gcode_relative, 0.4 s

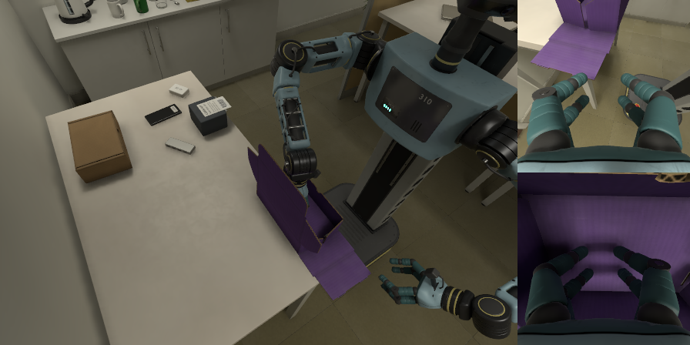R 467 -28 816, 0 -1 -100, 0 100 -1, 32, tips 19 -28 130, 19 21 129, -19 29 129, -19 -24 129. L 372 306 834, 22 -80 -55, -96 -26 1, 44, tips 18 31 131, 19 -30 131, -19 -30 131, -19 30 131. Base. Camera 826 298 1618, -34 -49 -80, -84 54 3

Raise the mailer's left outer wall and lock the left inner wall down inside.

T1 G91 G1 X0.0 Y0.0 Z0.0 A0.0 B0.0 C0.0 S41.8
T1 M100 (thumb) 0.0 -0.9 0.0
T1 M100 (index) 0.0 1.1 0.1
T1 M100 (middle) 0.0 1.3 1.1
T2 G91 G1 X1.6 Y-15.0 Z-59.3 A-5.5 B-1.4 C0.0 S49.8
T2 M100 (thumb) 0.0 1.1 0.0
T2 M100 (index) 0.0 -2.8 0.0
T2 M100 (middle) 0.0 -1.1 0.0
T2 M100 (ring) 0.0 1.5 0.1
